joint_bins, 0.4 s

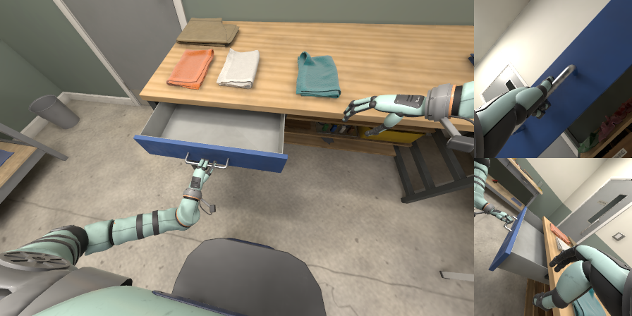R joints 48 75 -22 111 123 -65 -10, 524 -218 907, 11 22 -97, 44 86 25, 52, tips 13 7 105, 18 71 105, 3 71 105. L joints 14 48 -57 110 -60 -76 138, 452 213 672, 83 -2 -56, -56 -1 -83, 0, tips 54 -82 64, 19 -50 64, 4 -50 61. Torso joints 142. Base. Head 12 46. Camera 205 15 1232, 47 14 -87, 19 -98 -5

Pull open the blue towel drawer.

128 128 128 128 128 128 128 165 128 128 128 128 128 128 128 128 128 124 128 127 131 126 126 128 0 128 128 128 128 128 128 128 128 128 128 128 128 128 128 128
